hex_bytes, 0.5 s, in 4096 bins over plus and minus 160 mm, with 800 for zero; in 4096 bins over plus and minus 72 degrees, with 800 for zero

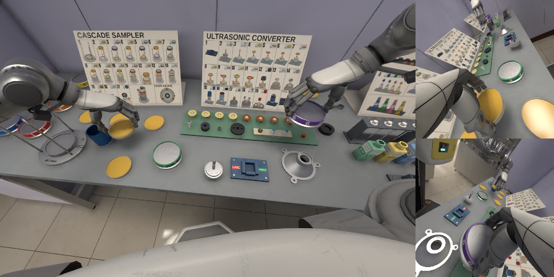R 310 336 349, 1 100 -1, -100 1 4, 97, tips 9 -5 134, 26 108 136, 6 109 136, -11 104 131. L -302 410 348, 0 100 0, -91 0 -40, 79, tips 11 -3 134, 25 -98 135, 7 -100 135, -11 -94 131. Base. Camera 1315, 0 81 59, 100 0 0

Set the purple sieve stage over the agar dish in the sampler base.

488CE77987FF80792B3427F3800800800800800800800800800800800800800800800800800618800800800800800800800800800800800800800800800
